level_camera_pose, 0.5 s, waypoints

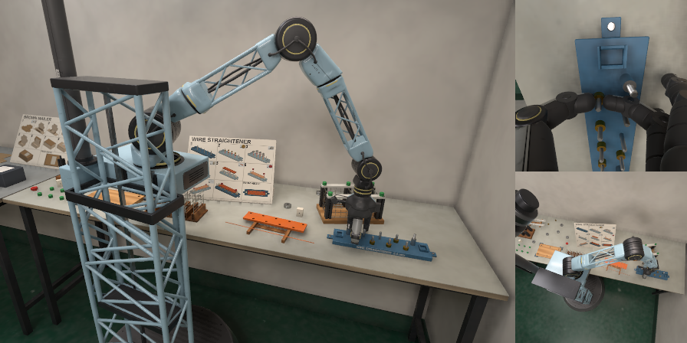R 369 626 970, 1 100 0, 37 0 93, 9, tips 0 -20 158, 30 95 176, 0 12 160, -30 95 176. Base. Camera 653, 1 36 93, 100 -2 0
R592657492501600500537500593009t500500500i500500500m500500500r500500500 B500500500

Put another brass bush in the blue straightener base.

R592656492501600500537500593010t500499500m500501500
